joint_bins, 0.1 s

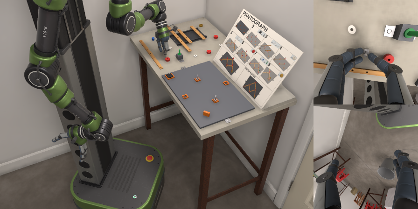R joints -14 -29 63 11 -105 14, -82 -238 718, -52 -11 -85, 85 -6 -52, 126, tips 0 -75 146, 12 74 147, -12 74 147. L joints 80 -17 97 29 -102 50, 167 445 828, -1 9 -100, 65 -76 -8, 11, tips 0 14 145, 12 -14 147, -12 -14 147. Torso joints 779. Base. Camera 608 -1019 1869, -23 69 -69, 96 29 -4

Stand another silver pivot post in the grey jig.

128 128 128 128 128 128 255 128 128 128 128 128 128 128 128 128 128 128 128 128 128 128 7 128 126 128 128 130 128 128 130 128 128 128 128 128
